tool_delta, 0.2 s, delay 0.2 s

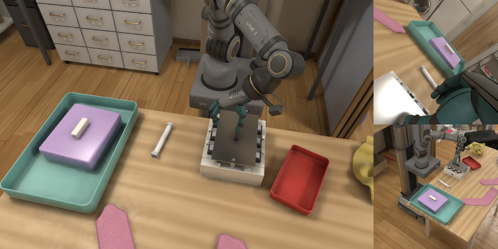R 103 552 493, -1 100 1, -99 -1 15, 45, tips 31 9 103, 17 67 106, 3 67 105. Base. Camera 689, -1 75 66, 100 1 0

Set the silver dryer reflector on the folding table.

R499469500501500506499t500500500i500500500m500500500 B500500500
